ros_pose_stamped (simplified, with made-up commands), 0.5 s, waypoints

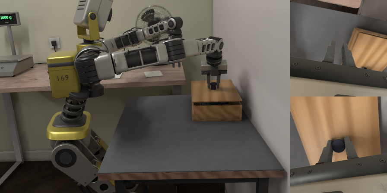R 580 56 110, 8 30 -95, 97 -24 0, 29. L 448 241 183, 0 0 -100, 97 -24 0, 18. Base. Camera 134 -1260 491, 9 95 -29, 99 -11 -7
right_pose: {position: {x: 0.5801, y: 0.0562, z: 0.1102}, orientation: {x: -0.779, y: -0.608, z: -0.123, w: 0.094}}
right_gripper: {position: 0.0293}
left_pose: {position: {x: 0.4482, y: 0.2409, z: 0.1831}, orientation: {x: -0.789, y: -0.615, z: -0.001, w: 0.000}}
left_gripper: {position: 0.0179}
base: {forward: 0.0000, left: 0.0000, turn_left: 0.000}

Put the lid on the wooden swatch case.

right_pose: {position: {x: 0.5799, y: 0.0556, z: 0.0935}, orientation: {x: -0.779, y: -0.608, z: -0.123, w: 0.094}}
right_gripper: {position: 0.0004}
left_pose: {position: {x: 0.4480, y: 0.2408, z: 0.1832}, orientation: {x: -0.789, y: -0.615, z: -0.001, w: 0.000}}
base: {forward: -0.0002, left: 0.0000, turn_left: 0.000}
